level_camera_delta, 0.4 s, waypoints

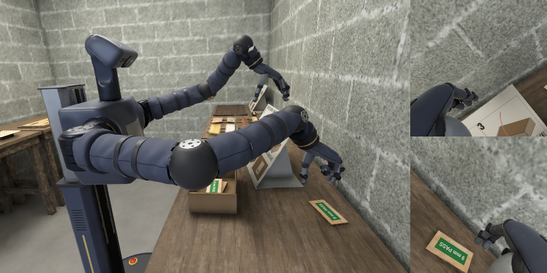R 323 336 580, -1 100 0, 99 1 10, 69, tips 15 5 125, 24 89 126, 6 89 126, -10 40 66, -21 40 59. L 245 130 841, 0 100 0, -100 0 4, 96, tips 15 12 123, 21 -106 124, 4 -106 125, -13 -107 122, -28 -104 102. Base. Camera 475, -1 31 95, 100 4 0

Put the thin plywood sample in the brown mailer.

R555534507500498499499i500500500m500499500r500500500l500500500 L500500500500500500500 B500500500
